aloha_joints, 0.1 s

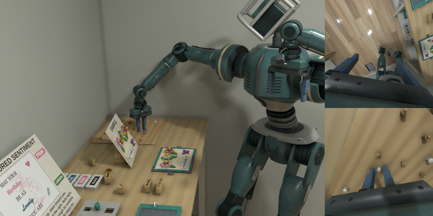R joints 2 96 -44 78 -74 50 -105, 277 -644 21, 0 -2 -100, 100 -9 0, 23. L joints 124 60 -84 119 -56 111 -113, 319 239 408, 0 0 -100, 0 -100 0, 110. Torso joints 404. Base. Camera 1398 903 790, -60 -73 -33, -76 65 -4
[2.164, 1.040, -1.470, 2.073, -0.981, 1.935, -1.979, 1.00, 0.029, 1.670, -0.774, 1.364, -1.285, 0.867, -1.827, 0.21, 0.404, 0.000, 0.000, 0.000]

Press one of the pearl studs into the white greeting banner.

[2.164, 1.040, -1.470, 2.073, -0.981, 1.935, -1.979, 1.00, 0.029, 1.670, -0.775, 1.364, -1.284, 0.867, -1.836, 0.00, 0.404, 0.000, 0.000, 0.000]
